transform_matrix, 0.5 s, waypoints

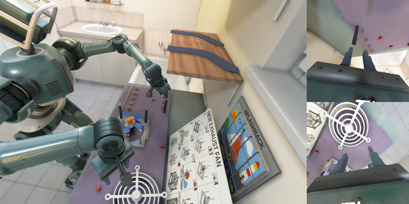R 510 -344 182, -1 0 -100, -58 -82 0, 63. L 621 128 156, 30 38 -88, -79 62 0, 31. Base. Camera 622 -532 675, -6 75 -66, 99 15 7
right matrix: 0.817 -0.577 -0.006 0.510 -0.577 -0.817 0.001 -0.344 -0.006 0.002 -1.000 0.182; gripper: 0.063
left matrix: -0.539 -0.787 0.299 0.621 -0.690 0.616 0.379 0.128 -0.482 -0.002 -0.876 0.156; gripper: 0.031
base: 0.000 0.000 0.000

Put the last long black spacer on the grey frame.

right matrix: 0.813 -0.582 -0.007 0.510 -0.582 -0.813 0.004 -0.344 -0.008 0.001 -1.000 0.182
left matrix: -0.596 -0.712 0.372 0.642 -0.604 0.703 0.376 0.128 -0.529 0.000 -0.849 0.141
